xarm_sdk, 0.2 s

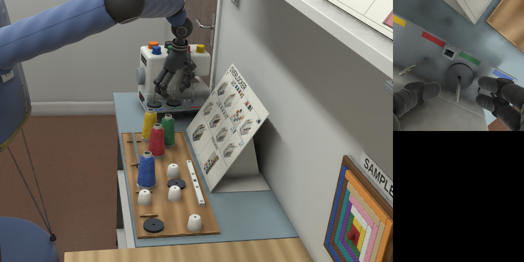R 705 154 112, -6 13 -99, -71 -70 -5, 55, tips 0 -39 165, 15 39 167, -15 39 167. Base. Camera 786 -1751 905, 1 90 -45, 100 3 8
arm.set_servo_cartesian([705.4, 154.0, 112.0, -177.1, 7.7, -44.8])
arm.set_gripper_position(309)
arm.move_thumb(0.0, -38.9, 164.5)
arm.move_index(15.2, 39.1, 166.6)
arm.move_middle(-15.2, 38.9, 166.9)
base.move(0.0, 0.0, 0.0)

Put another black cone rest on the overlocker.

arm.set_servo_cartesian([706.5, 151.8, 136.0, -177.1, 7.7, -45.3])
arm.set_gripper_position(313)
arm.move_thumb(0.0, -39.9, 165.5)
arm.move_index(15.2, 38.8, 167.3)
arm.move_middle(-15.2, 38.7, 167.3)
base.move(0.0, 0.1, 0.0)
